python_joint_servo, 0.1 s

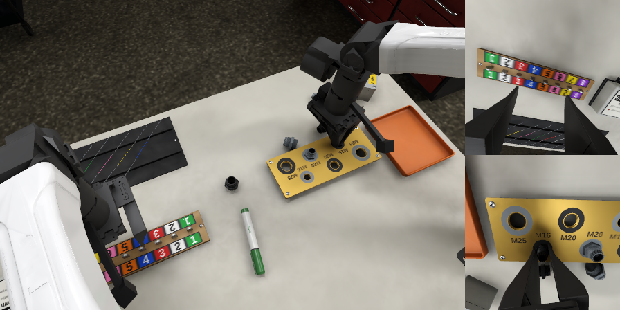R joints 19 35 80 65 90 15, 412 -164 32, 1 0 -100, -8 100 0, 19. L joints -6 29 69 81 93 -9, 415 351 115, 1 5 -100, 5 100 5, 75. Camera 241 217 612, 42 -23 -88, -52 -85 -3
right.servo_j([0.339, 0.604, 1.390, 1.142, 1.570, 0.256])
right.gripper.move(0.019)
left.servo_j([-0.099, 0.507, 1.211, 1.412, 1.622, -0.153])
left.gripper.move(0.075)

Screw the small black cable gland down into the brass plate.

right.servo_j([0.299, 0.571, 1.442, 1.120, 1.569, 0.629])
right.gripper.move(0.009)
